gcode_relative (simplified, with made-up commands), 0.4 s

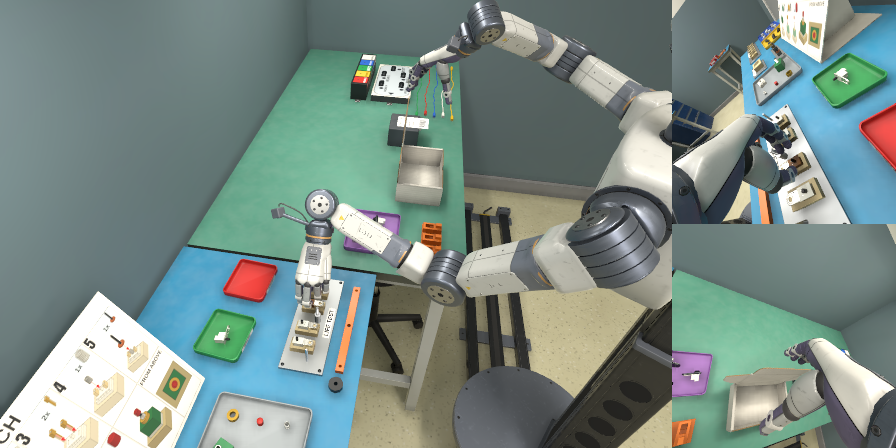R 599 -127 373, 0 0 -100, 100 0 0, 96, tips 15 -12 123, 21 106 124, 4 106 125, -13 107 122, -28 104 102. L 557 394 65, 0 0 -100, 50 -87 0, 26, tips 15 -26 124, 23 -68 126, 6 -67 126, -10 -40 66, -21 -40 59. Camera 81 846 886, 48 -56 -67, -76 -66 0

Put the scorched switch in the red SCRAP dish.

T2 G91 G1 X-1.2 Y-0.5 Z-22.9 A-0.5 B-0.2 C0.0 S26.6
